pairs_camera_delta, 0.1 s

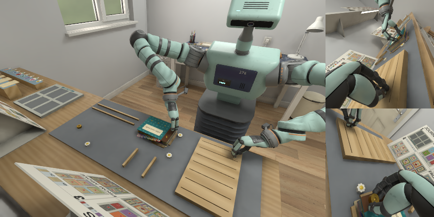R 47 80 697, -1 81 59, 8 59 -81, 15, tips 12 24 105, 20 52 105, 5 51 105. L 274 172 603, -43 76 49, 90 30 32, 0, tips 11 -37 100, 20 -39 104, 3 -40 104. Base. Camera 1345, 2 -81 -58

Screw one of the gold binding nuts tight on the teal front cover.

R: position x=-1 y=+4 z=+2 rotation rx=+0.2 ry=+2.3 rz=+1.1 grip=-15 thumb thumb_x=+2 thumb_y=+22 thumb_z=-8 index index_x=-2 index_y=-10 index_z=-3 middle middle_x=+0 middle_y=-10 middle_z=-5 | L: position x=-1 y=+3 z=+2 rotation rx=+0.3 ry=+0.2 rz=-0.2 thumb thumb_x=-2 thumb_y=+3 thumb_z=+1 index index_x=+0 index_y=+0 index_z=-1 middle middle_x=+0 middle_y=-1 middle_z=+1 | base forward=+0 left=+0 turn_left=+0.0
